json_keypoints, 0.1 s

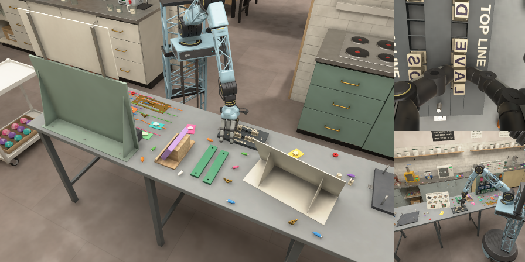R 744 48 44, 21 9 -97, 69 -72 8, 12, tips 0 -19 175, 30 95 176, 0 17 178, -30 103 173. Base. Camera 1905 -542 1192, -71 23 -66, 31 95 -1
{"arm": {"points": [719.1, 37.1, 161.0, 732.9, 59.0, 42.8, 754.9, 36.2, 45.4], "thumb": [0.0, -18.6, 175.5], "index": [30.3, 95.0, 176.0], "middle": [0.0, 16.5, 178.1], "ring": [-30.3, 103.0, 173.4]}, "base": [0.0, 0.0, 0.000]}

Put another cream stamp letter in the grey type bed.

{"arm": {"points": [719.1, 37.1, 159.1, 737.1, 54.6, 41.3, 751.0, 40.3, 43.0], "thumb": [0.0, -14.6, 174.0], "middle": [0.0, 10.5, 176.1], "ring": [-30.3, 105.5, 171.9]}}
